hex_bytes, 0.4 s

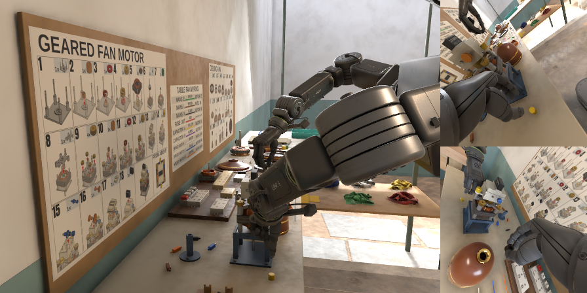R 137 251 1057, -5 100 -3, -84 -6 -54, 8, tips 13 29 104, 20 50 105, 5 49 104, -9 36 47, -18 35 43. L 115 375 754, 4 100 6, 1 6 -100, 24, tips 12 -21 104, 20 -58 105, 5 -58 105, -8 -34 55, -18 -33 50. Camera 453, 0 18 98, 100 0 0

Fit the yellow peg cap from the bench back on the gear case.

8007FF800800800801FFF7E17FF80180080080080080080080080080080080080080380B85080080D7ECB2C800800800800800800800800800800800800800800800
